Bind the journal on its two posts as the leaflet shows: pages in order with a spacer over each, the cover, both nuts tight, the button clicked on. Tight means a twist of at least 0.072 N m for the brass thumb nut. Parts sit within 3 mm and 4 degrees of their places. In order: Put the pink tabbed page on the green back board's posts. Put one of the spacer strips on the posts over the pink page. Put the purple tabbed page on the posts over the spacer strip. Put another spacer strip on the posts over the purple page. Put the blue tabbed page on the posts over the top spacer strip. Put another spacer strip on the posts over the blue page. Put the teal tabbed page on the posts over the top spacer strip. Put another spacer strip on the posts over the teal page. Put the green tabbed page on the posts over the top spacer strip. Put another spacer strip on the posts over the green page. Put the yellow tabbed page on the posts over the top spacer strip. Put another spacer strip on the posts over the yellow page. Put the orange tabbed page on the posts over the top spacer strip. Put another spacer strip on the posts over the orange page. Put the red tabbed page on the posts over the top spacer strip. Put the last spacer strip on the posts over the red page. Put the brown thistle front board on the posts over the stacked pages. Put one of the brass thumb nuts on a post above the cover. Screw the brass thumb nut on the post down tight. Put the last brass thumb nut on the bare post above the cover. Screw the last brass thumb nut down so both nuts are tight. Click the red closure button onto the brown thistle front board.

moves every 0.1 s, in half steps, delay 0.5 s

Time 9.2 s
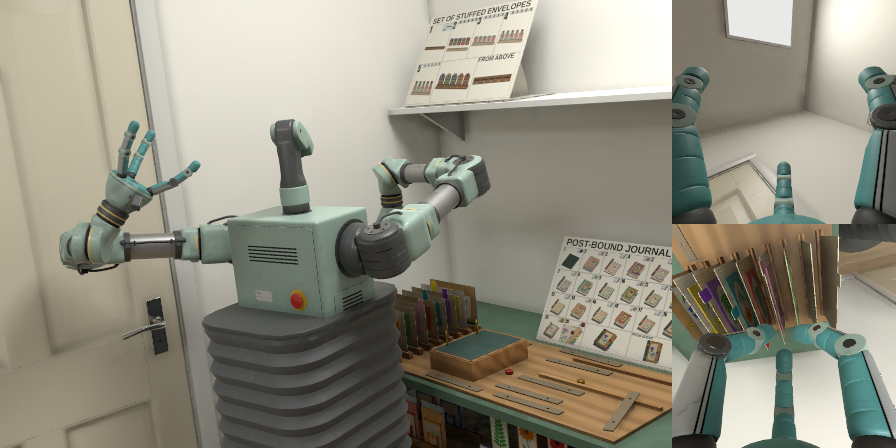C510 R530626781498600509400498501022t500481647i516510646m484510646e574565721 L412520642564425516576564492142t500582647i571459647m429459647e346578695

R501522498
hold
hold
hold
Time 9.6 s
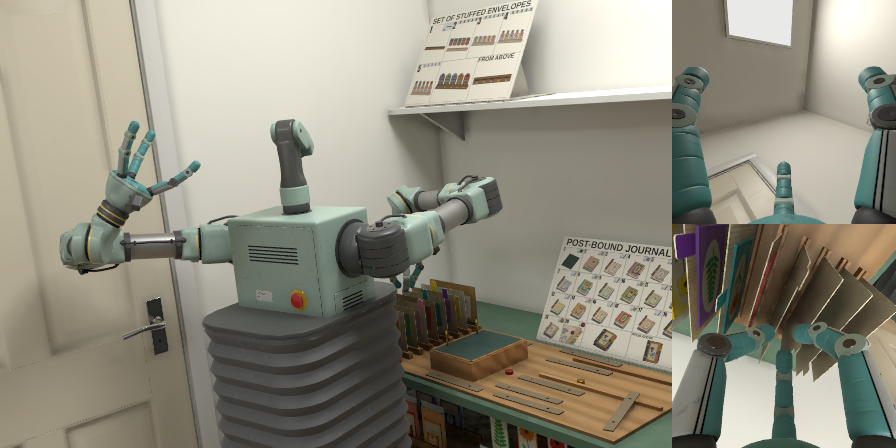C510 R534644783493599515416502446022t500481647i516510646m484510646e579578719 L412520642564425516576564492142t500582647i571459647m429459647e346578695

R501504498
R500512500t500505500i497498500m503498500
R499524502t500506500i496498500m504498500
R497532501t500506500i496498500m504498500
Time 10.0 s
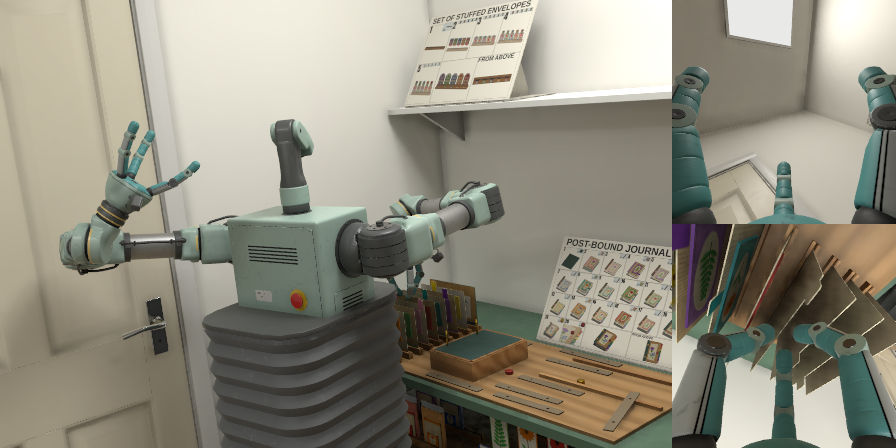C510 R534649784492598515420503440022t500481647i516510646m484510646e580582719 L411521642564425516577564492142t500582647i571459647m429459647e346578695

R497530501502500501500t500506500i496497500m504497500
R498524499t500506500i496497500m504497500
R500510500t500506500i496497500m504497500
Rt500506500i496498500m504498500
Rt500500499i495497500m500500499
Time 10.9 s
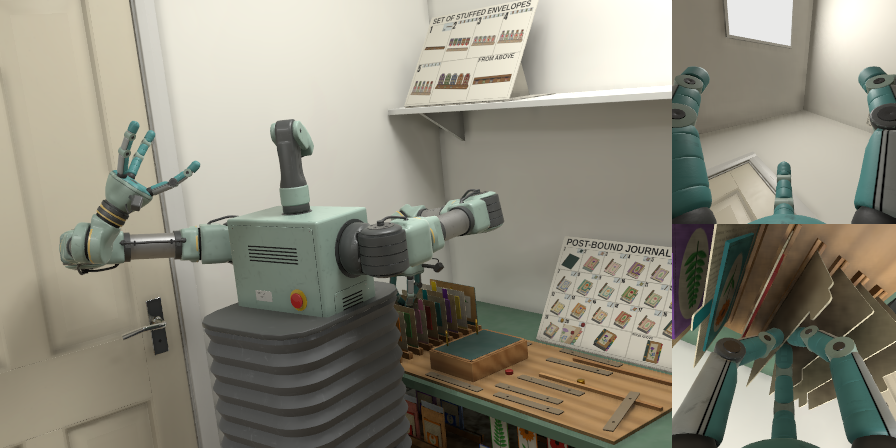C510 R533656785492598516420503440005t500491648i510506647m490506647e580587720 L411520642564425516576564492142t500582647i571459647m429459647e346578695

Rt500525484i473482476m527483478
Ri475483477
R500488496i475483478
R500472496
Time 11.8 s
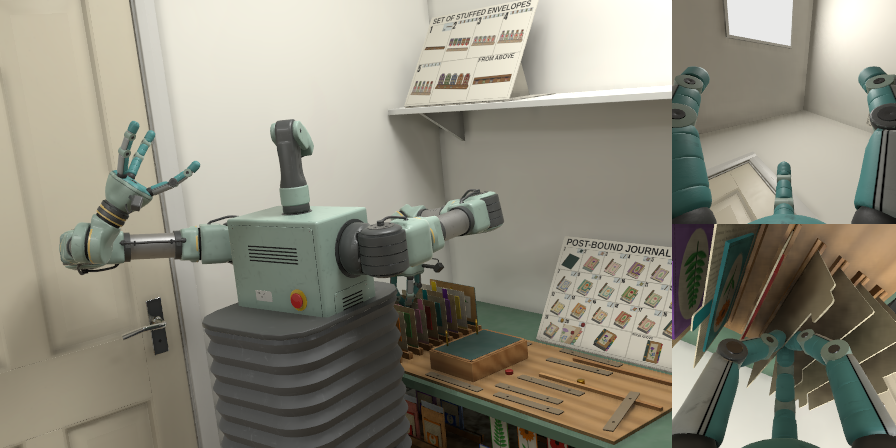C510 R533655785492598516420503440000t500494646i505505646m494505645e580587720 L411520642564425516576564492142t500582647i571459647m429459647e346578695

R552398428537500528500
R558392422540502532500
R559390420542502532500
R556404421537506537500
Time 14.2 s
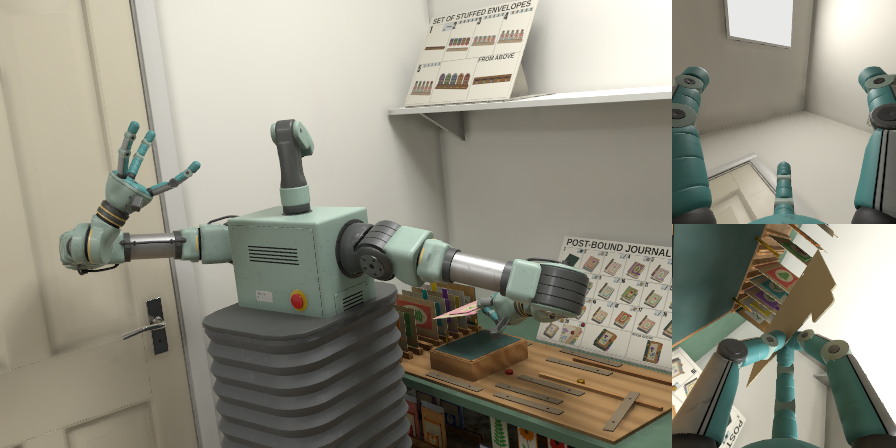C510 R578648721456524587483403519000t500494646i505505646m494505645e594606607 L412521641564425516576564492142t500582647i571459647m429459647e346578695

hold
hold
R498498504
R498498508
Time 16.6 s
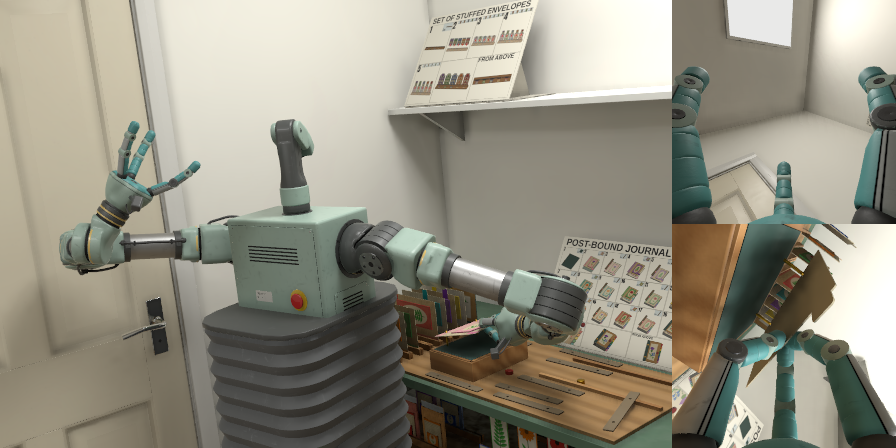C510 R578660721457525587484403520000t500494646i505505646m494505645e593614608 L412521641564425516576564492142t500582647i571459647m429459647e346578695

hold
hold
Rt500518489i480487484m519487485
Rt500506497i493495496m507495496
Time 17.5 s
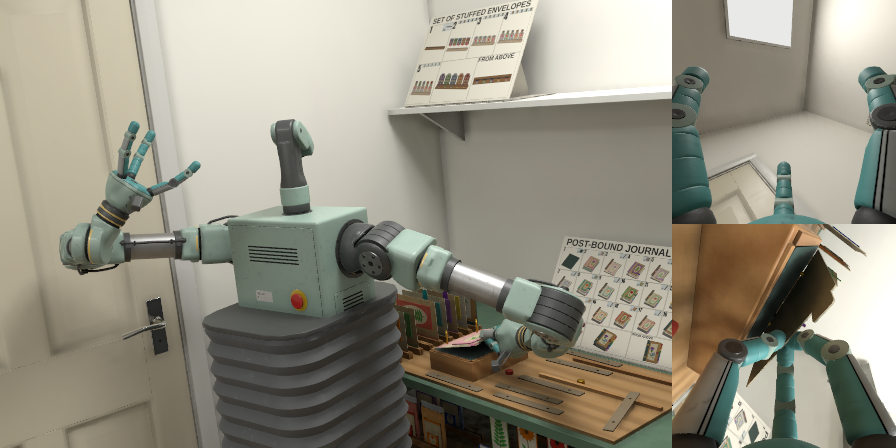C510 R578667721457525587484403520000t500494646i505505646m494505645e592619610 L412521641564425516576564492142t500582647i571459647m429459647e346578695

Rt500495500i505501501m496501501
Rm497500501
Rm498500501
hold
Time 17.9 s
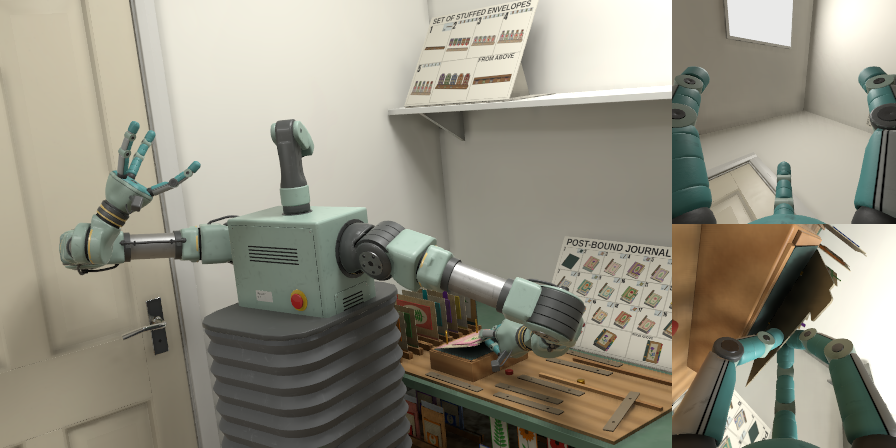C510 R578667721457525587484403520004t500490647i508507646m492507645e592619610 L412521641564425516576564492142t500582647i571459647m429459647e346578695

R500498500
R502498496
R508498488
R514498480
R522496475
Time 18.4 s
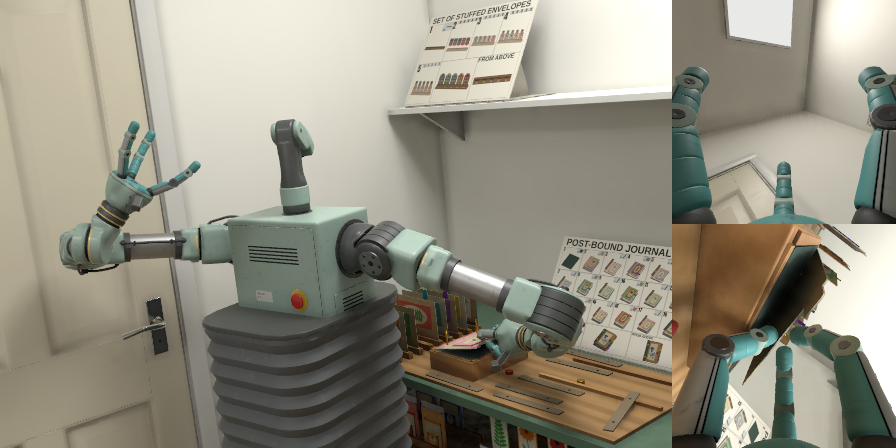C510 R578667721457525587484403520014t500484646i513508646m488507646e592619610 L412521641564425516576564492142t500582647i571459647m429459647e346578695

R525494472497500496500
R525488481493498492500
R524484492485494486500
R522478505473490477500
R525474508462488469500t500497500i504502500m496502500
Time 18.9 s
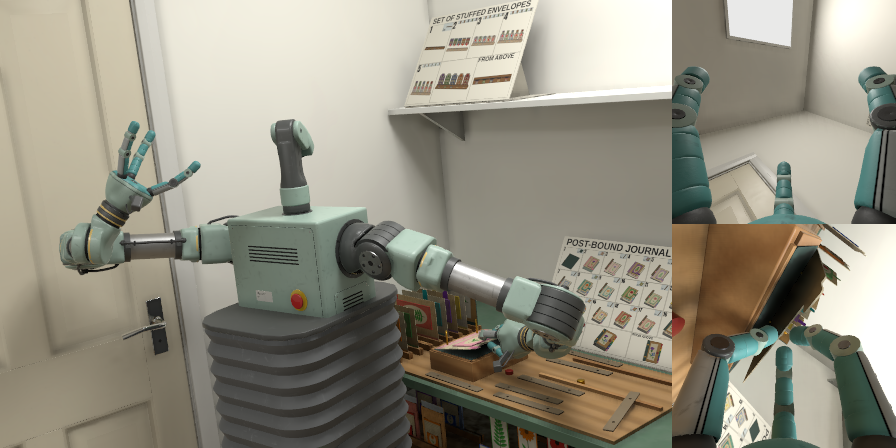C510 R579667720457525587484403520014t500484646i513508646m487507646e592618609 L412521641564425516576564492142t500582647i571459647m429459647e346578695

R531476496453486460500t500488500i511506500m489506500
R540482475448486456500t500487500i512506500m488507500
R550492442446486452500
R560500414446486452500
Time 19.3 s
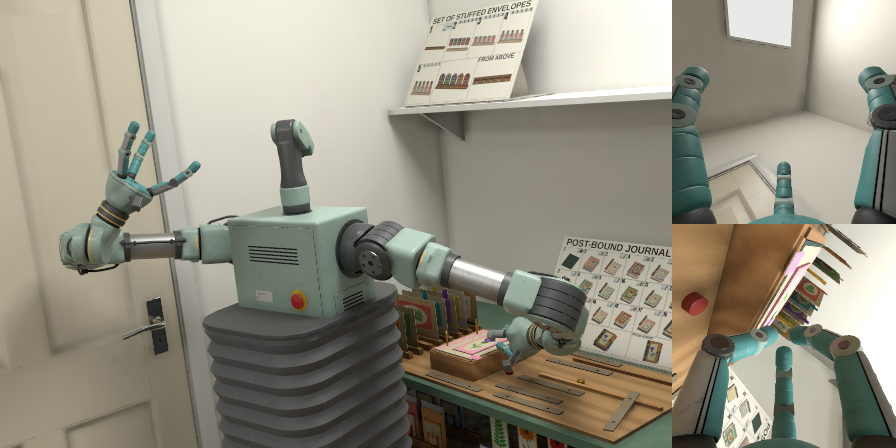C510 R584665716457530585480405523014t500484646i513508646m487507646e592613607 L412521641564425516576564492142t500582647i571459647m429459647e346578695

R566508392446484452500
R570512381445484454500
R569514378445484454500
R569514378445484454500
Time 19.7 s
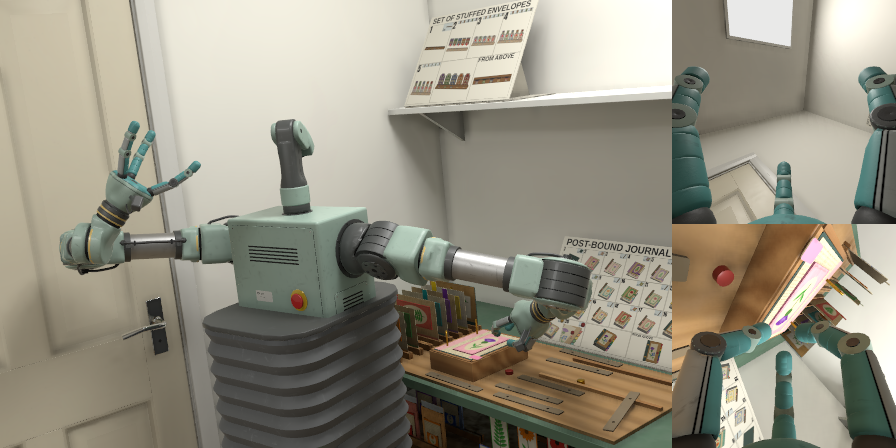C510 R589663715460559571458420543032t500475646i521512646m480512646e596603610 L412520641564425516576564492142t500582647i571459647m429459647e346578695

R569514378449484459500
R570514376456486464500
R571514374468490475500
R569516373480492483500
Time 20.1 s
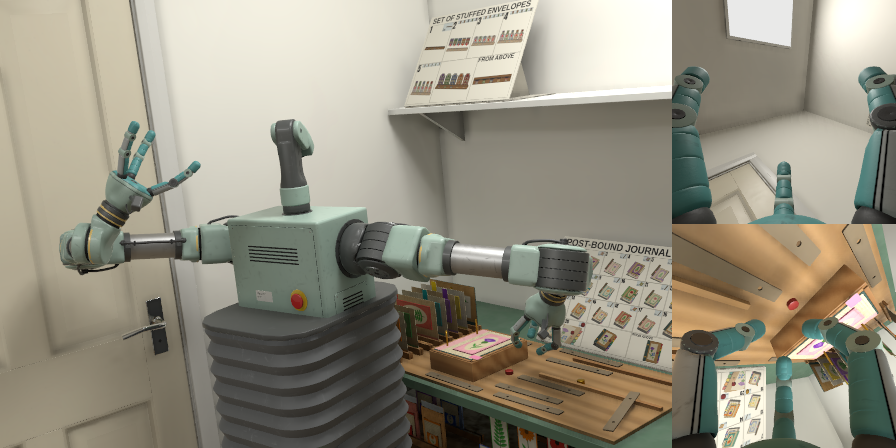C510 R601664697476587544435452559042t500471646i525514646m475514646e595596606 L412521641564425516576564492142t500582647i571459647m429459647e346578695

R566516379488496492500
R561514390
R548518414
R535526439
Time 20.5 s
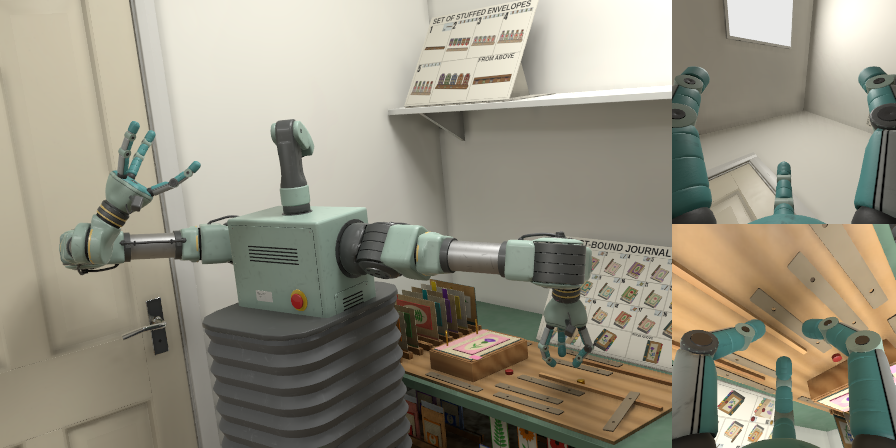C510 R614667674497599514422489562042t500471646i525514646m475515646e593592602 L412521641564425516576564492142t500582647i571459647m429459647e346578695

R519538467
R509544487
R501534498
hold
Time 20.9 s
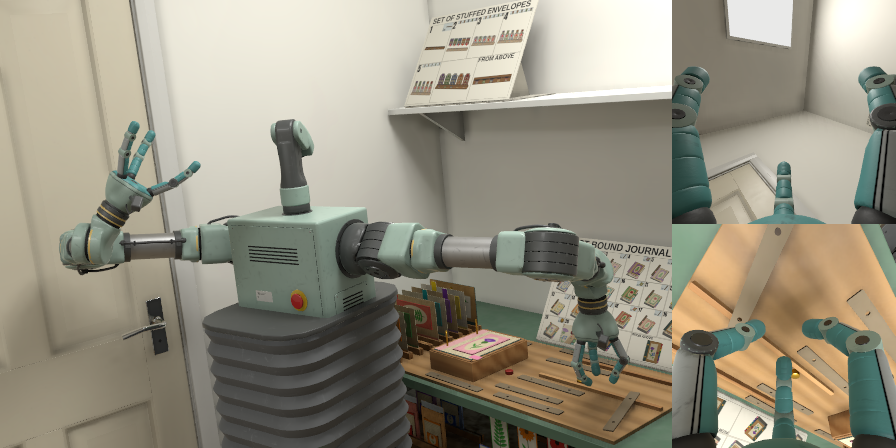C510 R626671652504600505420501560042t500471646i525514646m475515646e588586595 L412521641564425516576564492142t500582647i571459647m429459647e346578695

hold
hold
R498506504
R498514504
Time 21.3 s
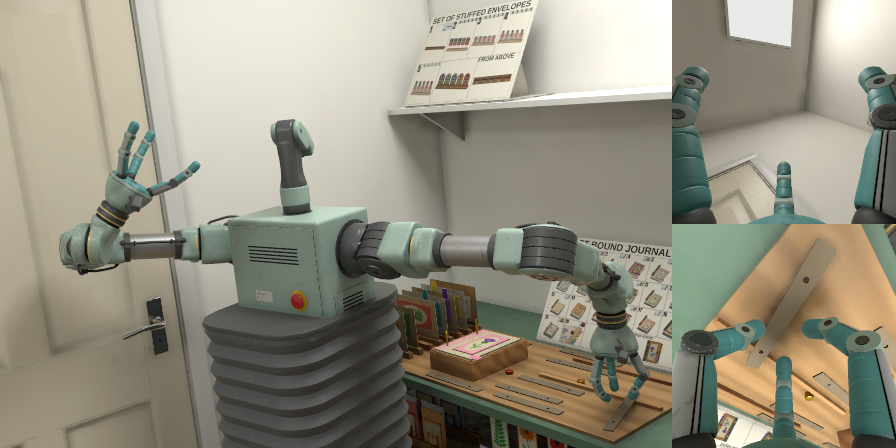C510 R631677643504600505420501560042t500471646i525514646m475515646e587585594 L412521641564425516576564492142t500582647i571459647m429459647e346578695

R497522505
R500522504
R498520504
R499516502499500497500
hold
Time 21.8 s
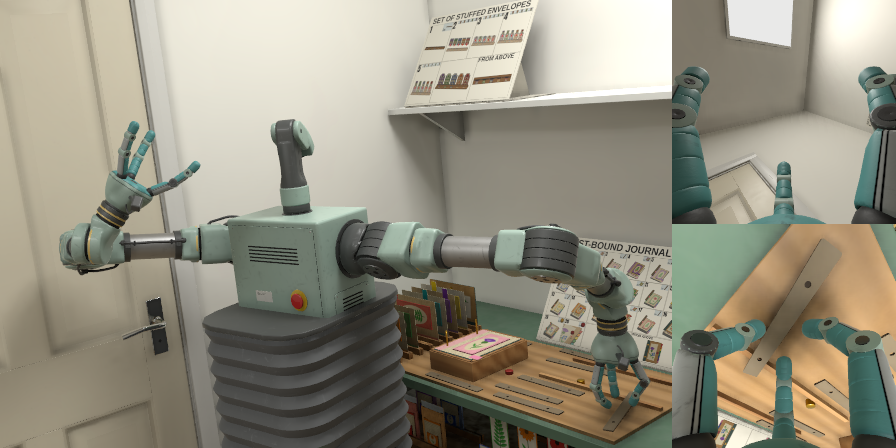C510 R631679643504600504420501560042t500471646i525514646m475515646e588586595 L412521641564425516576564492142t500582647i571459647m429459647e346578695

R499502502
R499502502500500500500i500501501
Rt500504500i498499501m503498500
Ri497499501m504498500
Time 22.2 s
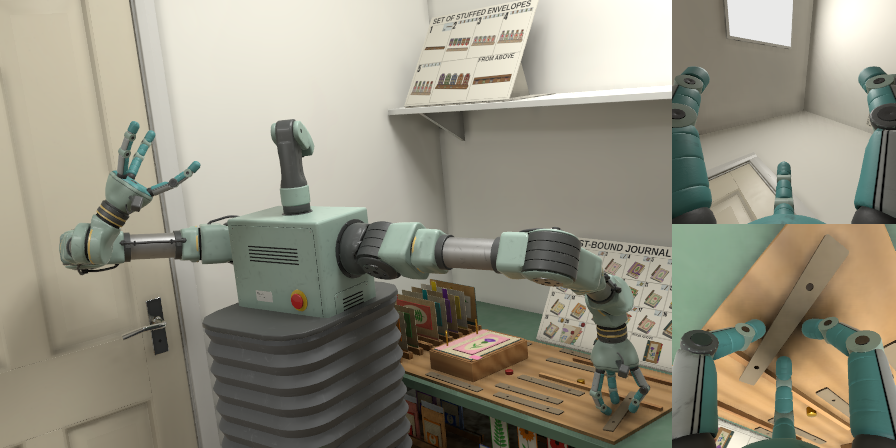C510 R631683644504600504420501560042t500471646i525514646m475515646e589588596 L412521641564425516576564492142t500582647i571459647m429459647e346578695

Rt500504500m504498500
Rt500504500i497498500m504498500
R503502504i496498500m503498500
hold
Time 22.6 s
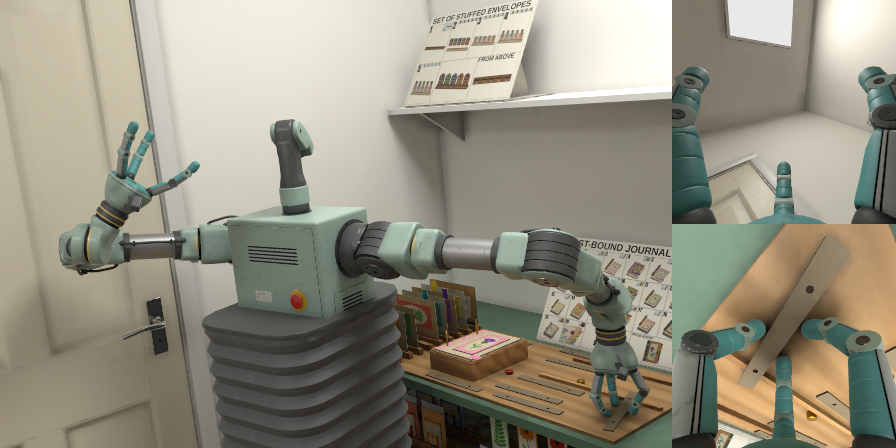C510 R630684644505600504420502560042t500471646i525514646m475515646e589588597 L411521641564425516577564492142t500582647i571459647m429459647e346578695

Ri499500500
Rt500504499i496498499m505497498
Rt500507497i492495497m509494496
Rt500507497
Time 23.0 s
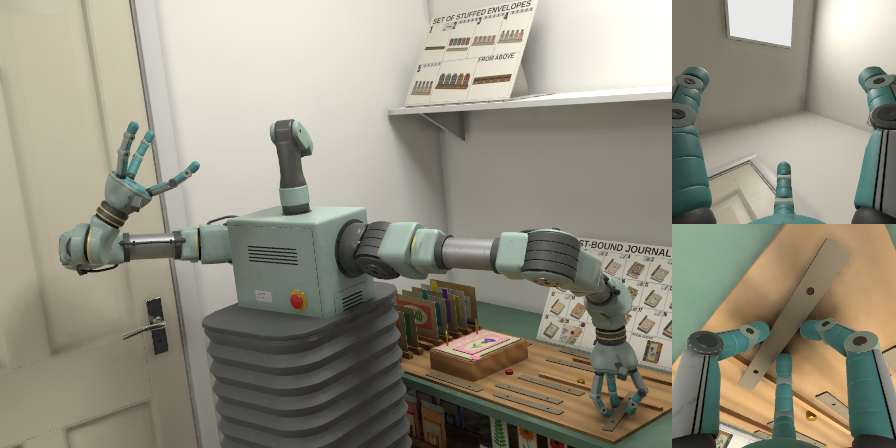C510 R630684644505600504420502560035t500475646i523513646m478513646e589588597 L411521641564425516577564492142t500582647i571459647m429459647e346578695

Rt500508497i493495497m508494496
hold
hold
Rm504495498
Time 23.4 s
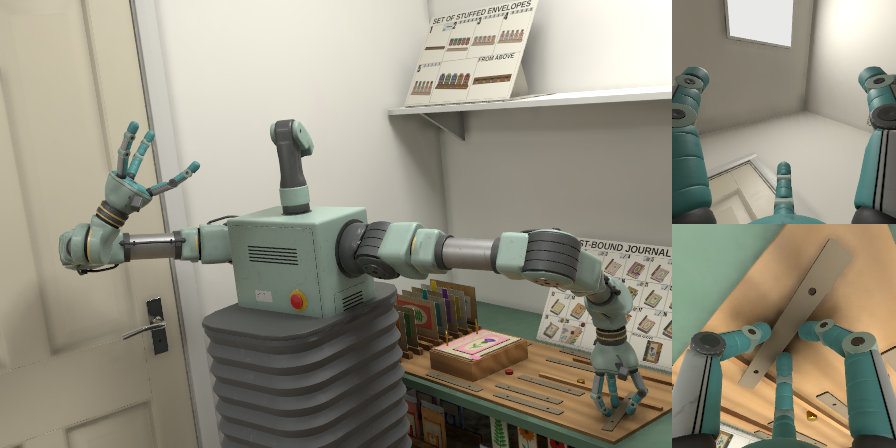C510 R630684644505600504420502560031t500477647i521513646m481512646e589588597 L411521641564425516576564492142t500582647i571459647m429459647e346578695

hold
R499496502
R499488502
R495480509
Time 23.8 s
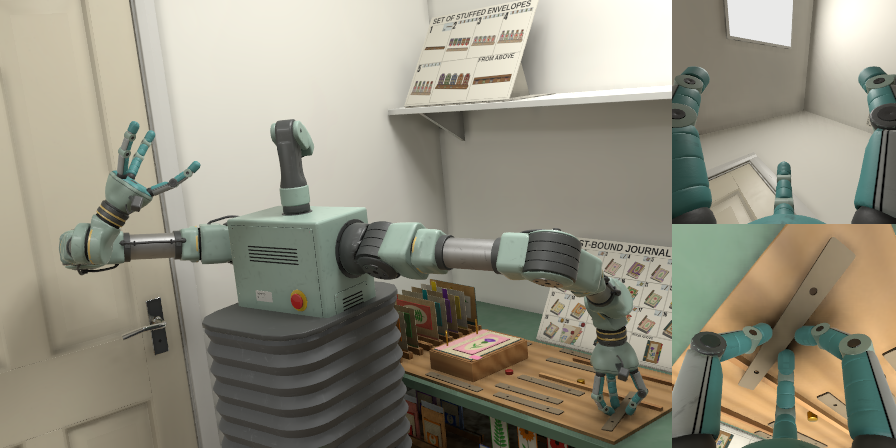C510 R631685644505600504420502560023t500478646i516511644m487511644e589588597 L412521641564425516576564492142t500582647i571459647m429459647e346578695

R488474519t500506498i499497499m501496499
R476472539500502500500t500502500i500498500m500498500
R462472561500504500500t500503499i499498500m501497500
R445474586499506502500t500504498i498498499m502497499
R433474605499508502500
R428474616498508504500
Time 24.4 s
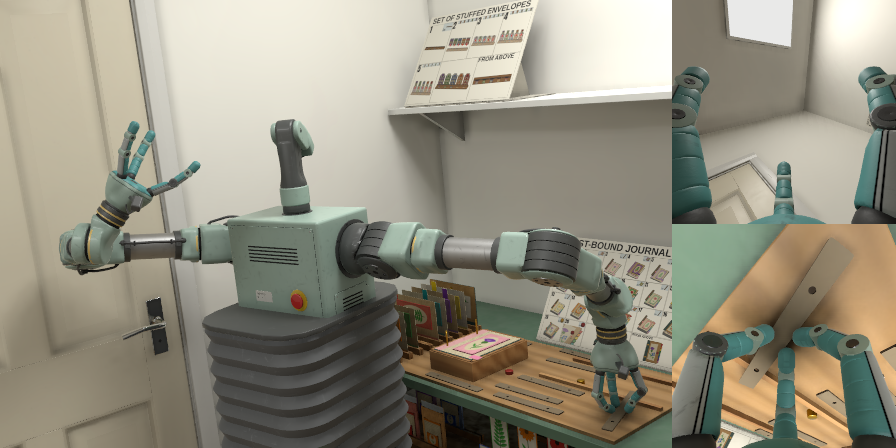C510 R630683644505600504420502560016t500483644i514509643m489509643e589588596 L412521641564425516576564492142t500582647i571459647m429459647e346578695

R426472619499510502500
R425472621499510502500e540542567
R423472620499510502500e541542582
R425470621499510502500
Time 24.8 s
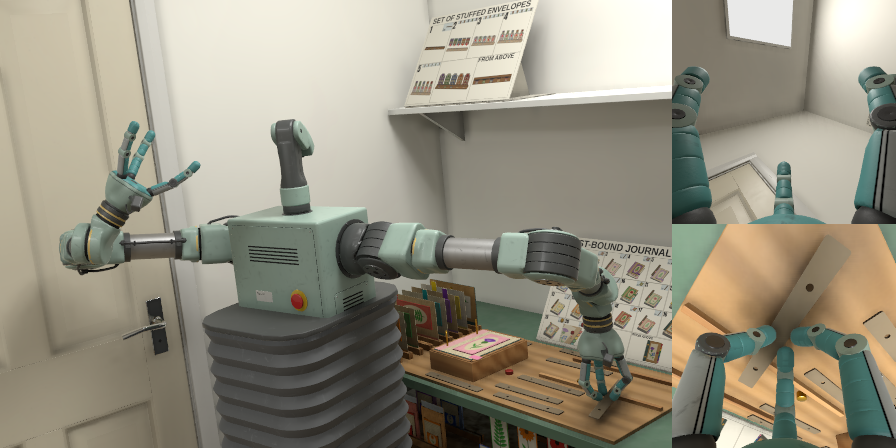C510 R625679653505600504421502562015t500482645i514508643m489508644e590589597 L412521641564425516576564492142t500582647i571459647m429459647e346578695

R423472620498510504500
R423472620498510504500
R423472620498510504500
R423470620499510502500
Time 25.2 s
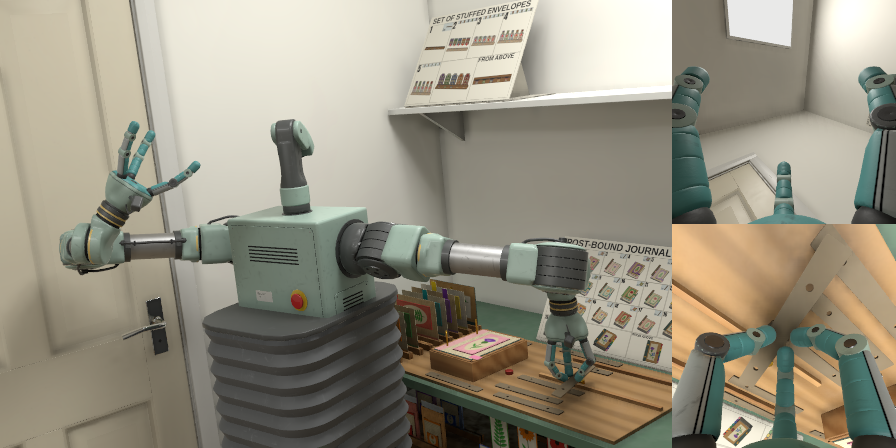C510 R612675673504600503425501566015t500482645i513508643m490508643e595596606 L412521641564425516576564492142t500582647i571459647m429459647e346578695

R423470620499510502500
R424472618499510502500
R422472618498510504500
R425472617499510502500
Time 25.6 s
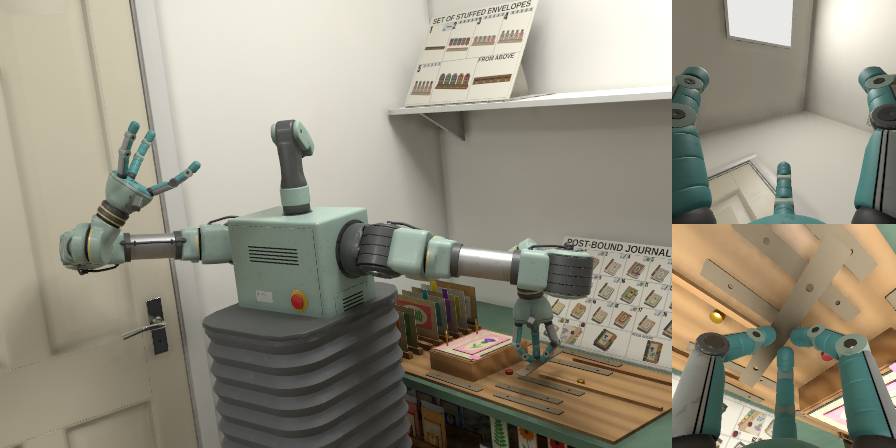C510 R599670695503600502429501571015t500482645i513508643m490508643e603604624 L412520641564425516576564492142t500582647i571459647m429459647e346578695

R426472615499508502500
R433476601499508502500
R445480582
R463488555502504501500
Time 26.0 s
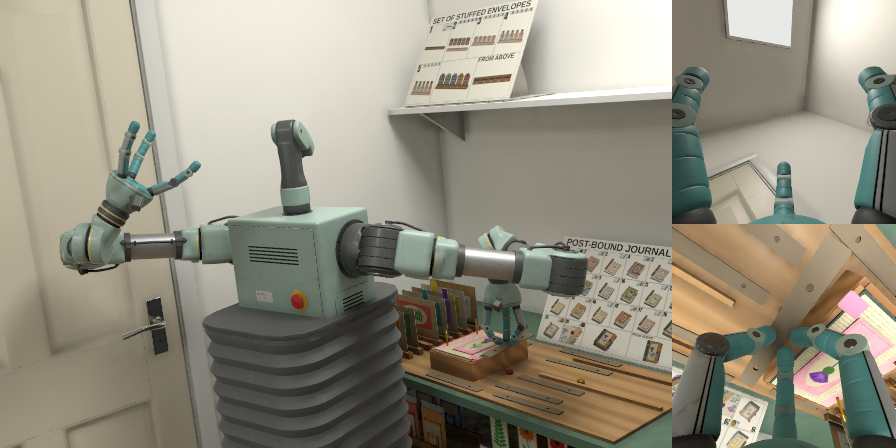C510 R586665716502600501434500575015t500482645i513508643m490508643e606609649 L412520641564425516576564492142t500582647i571459647m429459647e346578695

R478502529502502501500
R490508511
hold
hold
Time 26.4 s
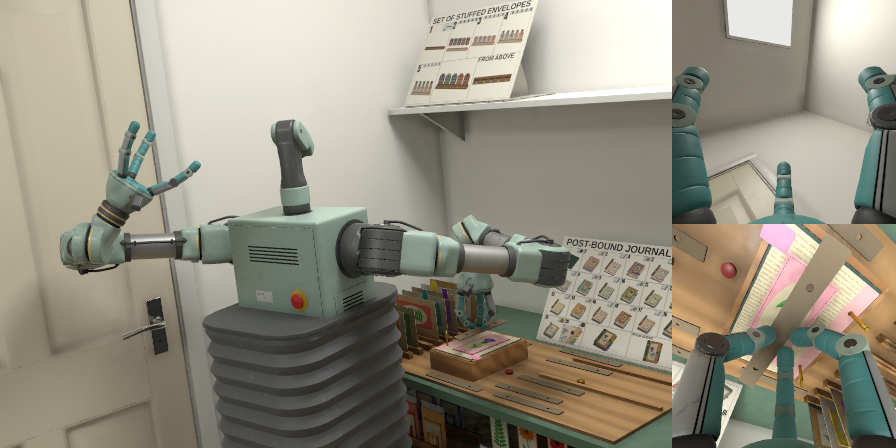C510 R573661736500600500438500579015t500482645i513508643m490508643e603610674 L412520641564425516576564492142t500582647i571459647m429459647e346578695

hold
hold
hold
hold
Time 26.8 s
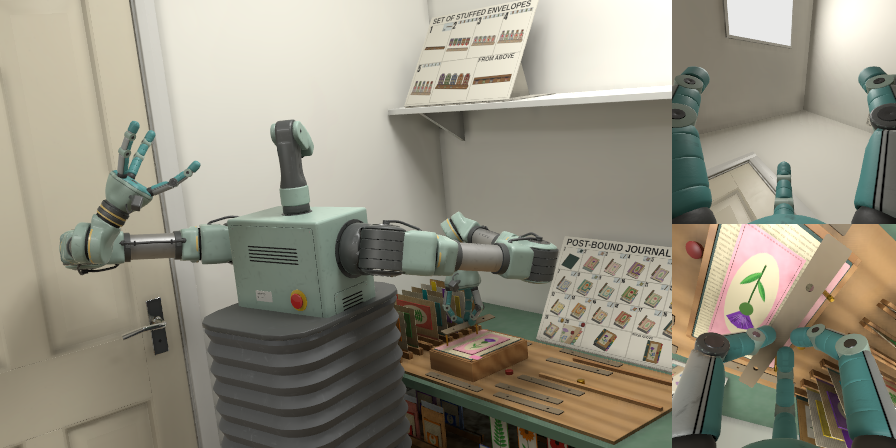C510 R568661744500600500440500580015t500482645i513508643m490508643e601611683 L412520642564425516576564492142t500582647i571459647m429459647e346578695

R500498496
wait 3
R496498503499502497500
R491498509497502496500
R483496520495500493500
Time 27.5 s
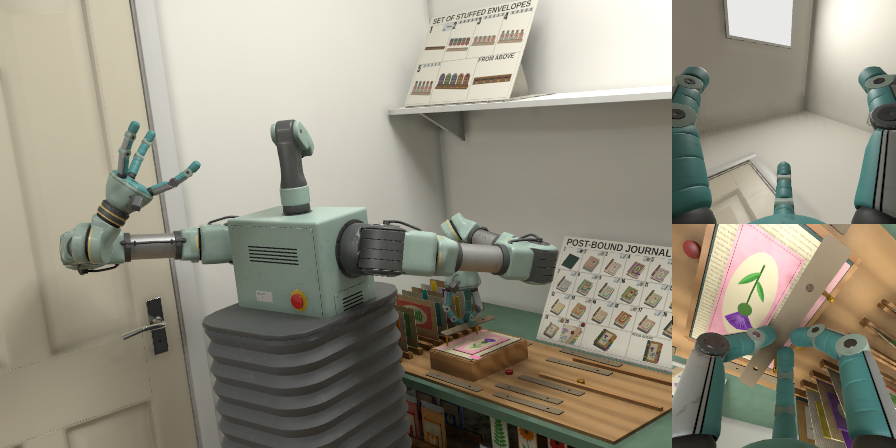C510 R568661744500600500440500580015t500482645i513508643m490508643e601611683 L412520641564425516576564492142t500582647i571459647m429459647e346578695

R477496527493500492500
R477496527493500492500
R481500520
R491504509497500496500
R496510503
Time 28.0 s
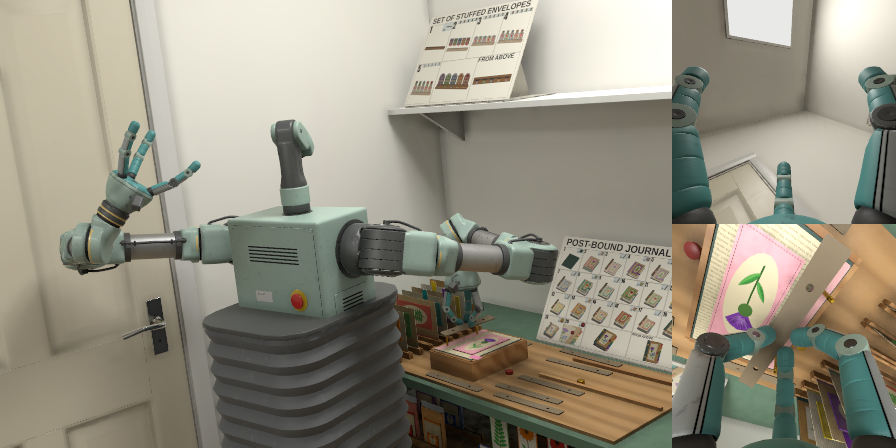C510 R568661744501600500440501580015t500482645i513508643m490508643e600611684 L412520641564425516576564492142t500582647i571459647m429459647e346578695

R499518497
R499526497
R499534497
R501538498
